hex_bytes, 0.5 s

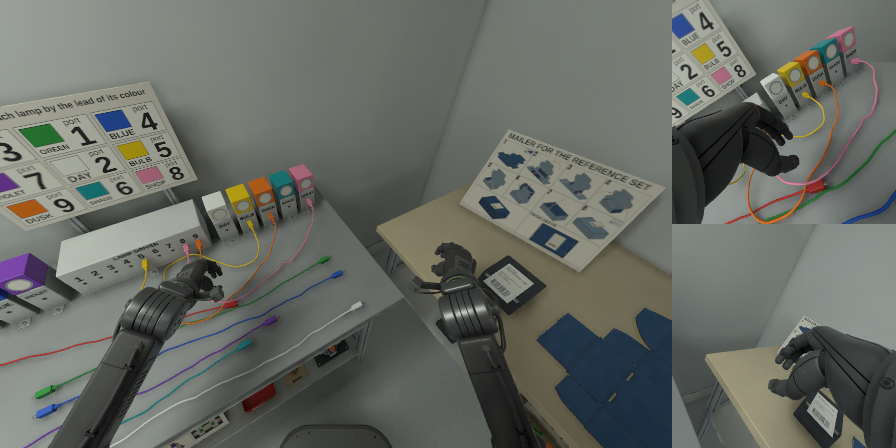R 235 497 335, -3 86 52, 48 -44 76, 22, tips 13 22 105, 20 56 106, 5 57 105, -8 34 55, -18 32 50. L -281 544 309, 16 95 28, 38 20 -90, 21, tips 12 -22 104, 20 -56 105, 5 -57 105, -8 -34 55, -18 -33 50. Base. Head 0 48. Camera 1513, 0 74 67, 100 0 0

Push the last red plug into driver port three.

8057FE7FE800800800BA480080080080080080080080080080080080080080080060C8699EC64181786ABC2800800800800800800800800800800800800800800800800800800800800
